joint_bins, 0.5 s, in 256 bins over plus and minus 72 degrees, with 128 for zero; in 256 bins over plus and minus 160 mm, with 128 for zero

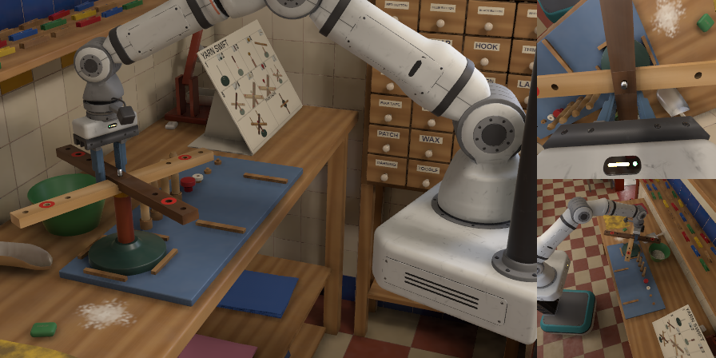R joints -31 51 67 0 63 38, 645 346 978, 0 0 -100, 13 99 0, 34. Torso joints 543. Base. Camera -372 1139 1539, 57 -71 -41, -78 -62 -1

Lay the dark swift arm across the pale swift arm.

128 129 129 128 127 128 1 128 128 128 128
